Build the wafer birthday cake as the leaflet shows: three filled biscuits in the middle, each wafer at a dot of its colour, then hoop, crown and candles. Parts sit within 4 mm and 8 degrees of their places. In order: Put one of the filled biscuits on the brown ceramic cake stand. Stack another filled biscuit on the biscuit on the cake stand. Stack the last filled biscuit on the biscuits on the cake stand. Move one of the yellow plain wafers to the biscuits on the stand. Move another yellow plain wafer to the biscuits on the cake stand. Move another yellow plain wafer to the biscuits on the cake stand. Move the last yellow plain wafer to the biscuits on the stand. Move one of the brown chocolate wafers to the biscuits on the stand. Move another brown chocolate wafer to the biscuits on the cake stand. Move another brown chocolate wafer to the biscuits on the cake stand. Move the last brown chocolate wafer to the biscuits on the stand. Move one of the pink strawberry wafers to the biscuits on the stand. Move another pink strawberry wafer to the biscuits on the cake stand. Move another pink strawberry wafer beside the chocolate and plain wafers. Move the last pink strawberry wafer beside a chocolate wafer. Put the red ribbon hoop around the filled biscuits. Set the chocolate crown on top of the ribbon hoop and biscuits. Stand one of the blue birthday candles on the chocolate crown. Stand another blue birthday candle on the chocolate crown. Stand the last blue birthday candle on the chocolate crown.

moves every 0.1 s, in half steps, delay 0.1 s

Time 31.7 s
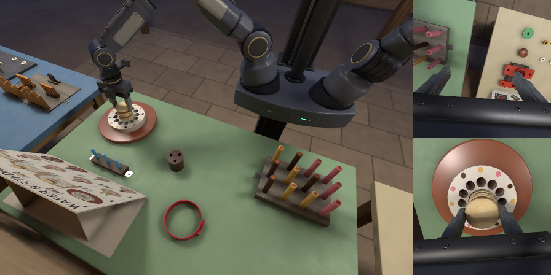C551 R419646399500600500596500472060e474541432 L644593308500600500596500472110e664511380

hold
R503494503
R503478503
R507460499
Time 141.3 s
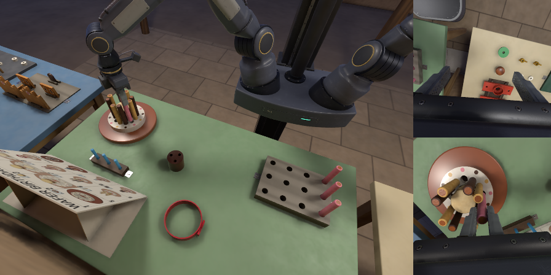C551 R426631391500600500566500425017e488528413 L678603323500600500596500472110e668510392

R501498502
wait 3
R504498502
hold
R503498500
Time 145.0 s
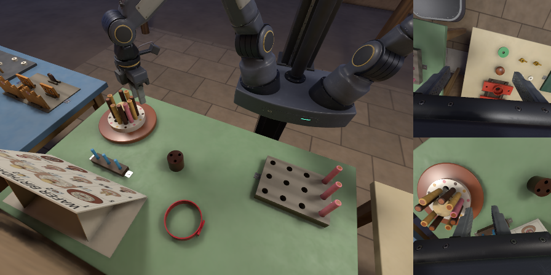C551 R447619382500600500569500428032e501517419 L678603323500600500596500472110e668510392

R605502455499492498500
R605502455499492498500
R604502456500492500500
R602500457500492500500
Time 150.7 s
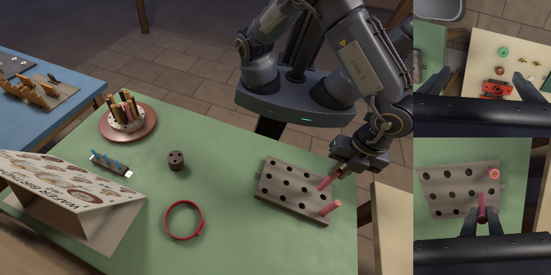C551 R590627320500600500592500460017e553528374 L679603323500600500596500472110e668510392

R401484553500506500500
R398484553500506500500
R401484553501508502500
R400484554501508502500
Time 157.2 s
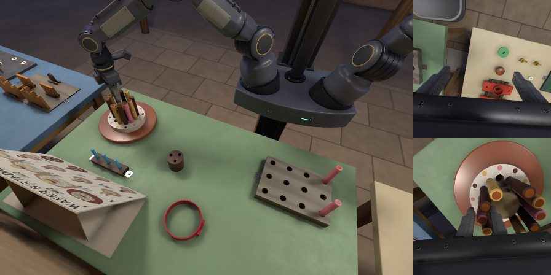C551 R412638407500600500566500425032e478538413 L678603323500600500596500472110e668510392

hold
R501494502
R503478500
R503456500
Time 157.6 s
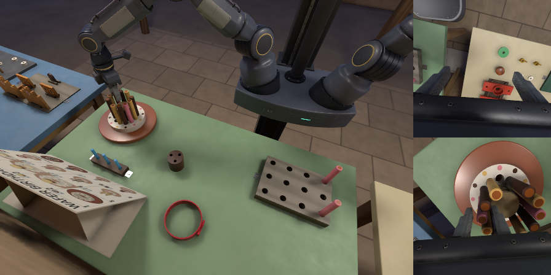C551 R412638407500600500566500425032e479538413 L678603323500600500596500472110e668510392

R512432498
R523418494
R553434480500502500500
R580462468
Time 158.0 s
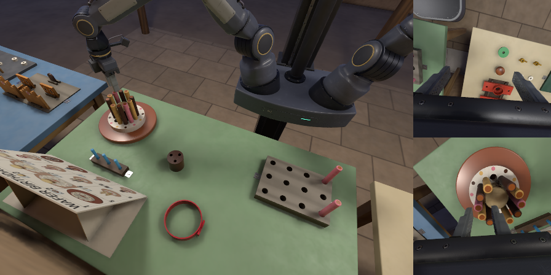C551 R415624406500600500566500425032e484532414 L678603323500600500596500472110e668510392

R596486462500504500500
R602496460500506500500
R606502459499506498500
R605502458499506498500
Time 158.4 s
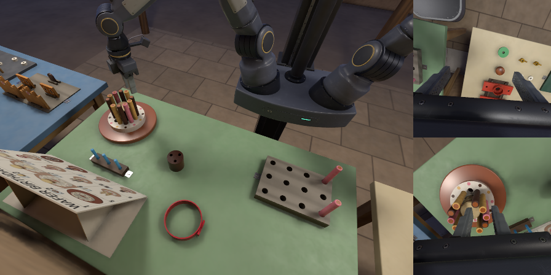C551 R436621397499600500563500423032e497520417 L678603323500600500596500472110e668510392

R603500459502506499500
R606500459502506499500
R608502458499506498500
R608502458499506498500
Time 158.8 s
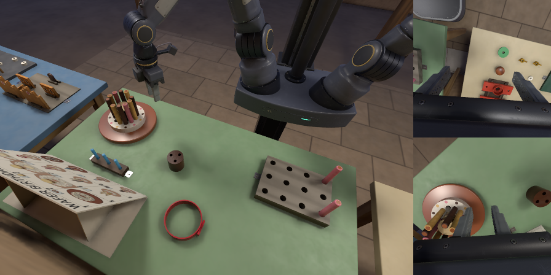C551 R458622388499600500560501420032e507513422 L678603323500600500596500472110e668510392

R605500458500506500500
R605500458500506500500
R605500458499506498500
R608502458499506498500
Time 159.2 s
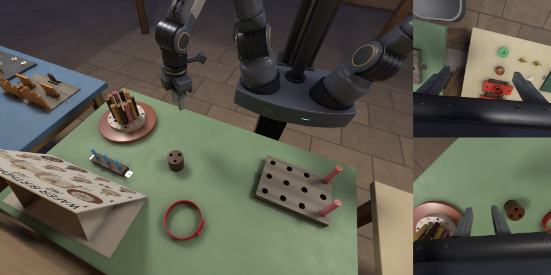C551 R481622379499600500556501417032e512510427 L678603323500600500596500472110e668510392

R608502458499506498500
R605502458500506497500
R605500458502506499500
R606502459500506500500
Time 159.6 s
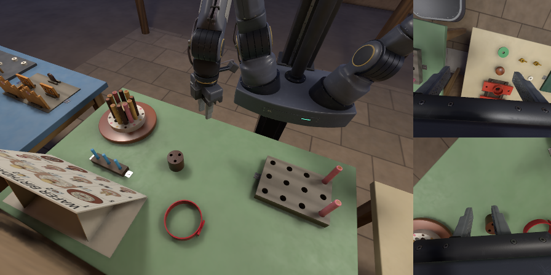C551 R503623370500600500553500415032e515510426 L678603323500600500596500472110e668510392

R605502460499506498500
R605502458499506498500
R604500456499506498500
R607500456499508498500
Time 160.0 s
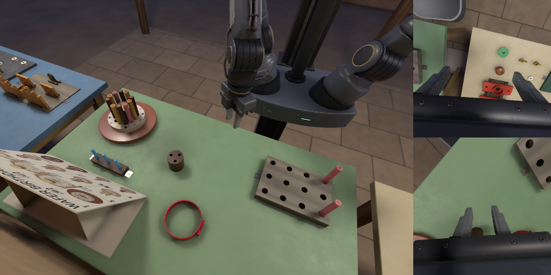C551 R526623361499600500549501413032e519509418 L678603323500600500596500472110e668510392

R603500459499508498500
R606502459499506498500
R603502459499506498500
R603502459499506498500
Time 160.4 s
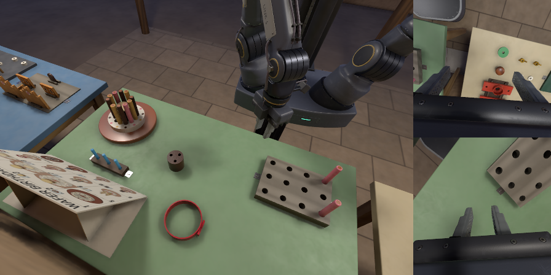C551 R549624352499600500545500410032e528510406 L679603323500600500596500472110e668510392

R602500457499504498500
R603500459500506500500
R603502459500506500500
R602502460499506498500
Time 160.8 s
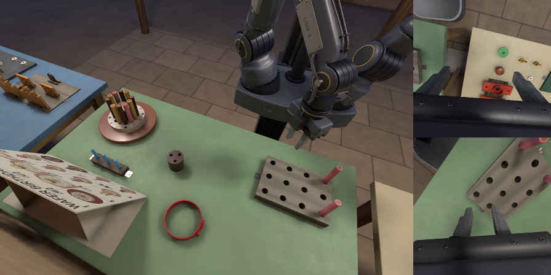C551 R572624343499600500540501409032e542513395 L679603323500600500596500472110e668510392

R601500459499504498500
R602502460499504498500
R598508461499504498500
R587520464
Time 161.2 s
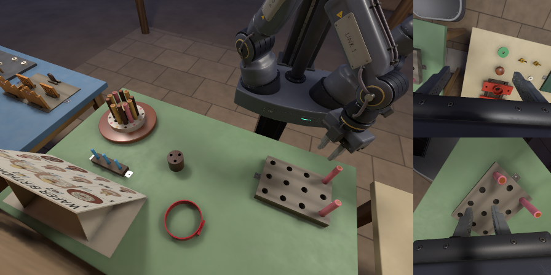C551 R594625334499600500537500407032e556518387 L679603323500600500596500472110e668510392

R561548476
R534572488
R510570497
R500556500
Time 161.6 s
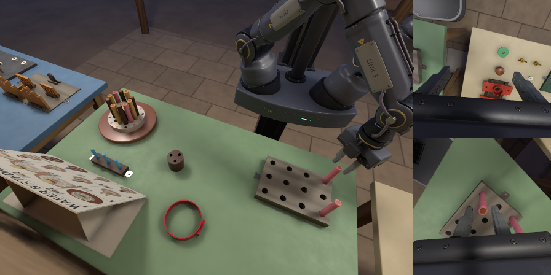C551 R605636329499600500537501407032e568528379 L679603322500600500596500472110e668510392

R498528501
R498508504
hold
hold
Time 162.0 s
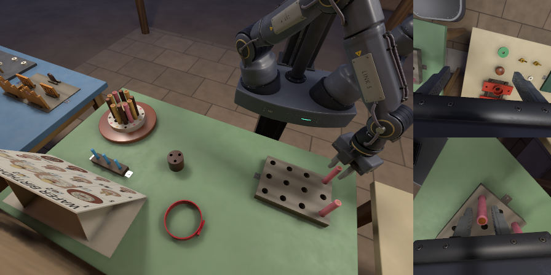C551 R605642329500600500537500407032e570531376 L679603323500600500596500472110e668510392

R498498501
hold
hold
R496500501
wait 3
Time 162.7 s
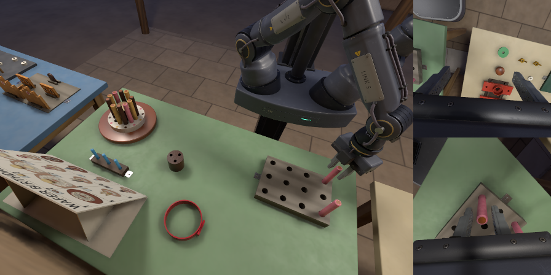C551 R605642329500600500537500407032e570531376 L679603323500600500596500472110e668510392

R500498503500500500483
hold
hold
hold
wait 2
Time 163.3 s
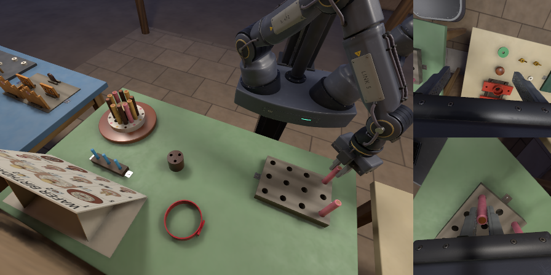C551 R605642329500600500537500407017e570531376 L679603323500600500596500472110e668510392

R497488503
R497470503
R495446504
R491422505
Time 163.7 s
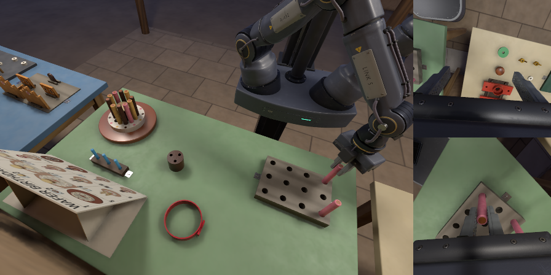C551 R605638329500600500537500407017e569530377 L679603322500600500596500472110e668510392

R472420510500502500500
R444440520500504500500
R418464529500508500500
R402476532500512500500
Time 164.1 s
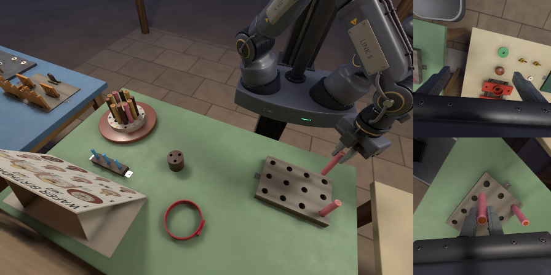C551 R597624331500600500535500406017e562521384 L679603323500600500596500472110e668510392

R396482534500514500500
R393484537501518502500
R394484538501520502500
R396484537500520500500
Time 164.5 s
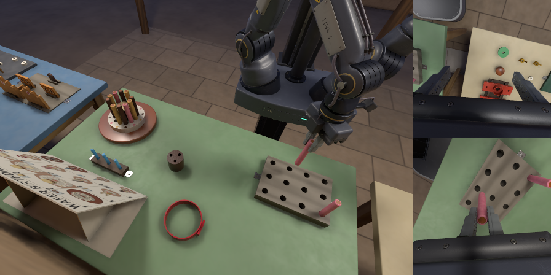C551 R574620338500600500523500403017e549514393 L679603323500600500596500472110e668510392

R397486536500518500500
R396486534500518500500
R396484534501520502500
R396484537501520502500
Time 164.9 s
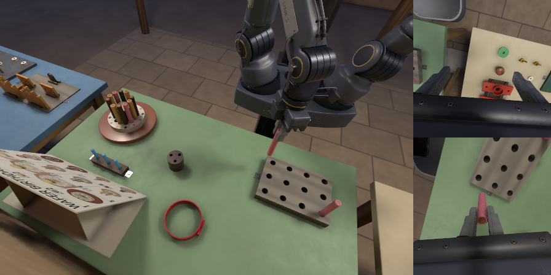C551 R552617345500600500510500400017e536510403 L679603323500600500596500472110e668510392

R396484537501520502500
R394486535500518500500
R394486535500518500500
R394484535500520500500
